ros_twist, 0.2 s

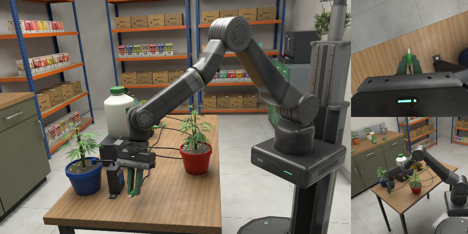R 725 -105 51, 29 19 -94, 55 -84 0, 14. Base. Camera 985 547 513, -52 -79 -32, -82 56 -5

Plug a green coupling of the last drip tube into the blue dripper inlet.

twist: {linear: {x: -0.051, y: -0.029, z: 0.069}, angular: {x: 0.01, y: -0.01, z: -1.18}}
gripper: {position: 0.000}
cmd_vel: {linear: {x: 0.000, y: 0.000}, angular: {z: 0.00}}
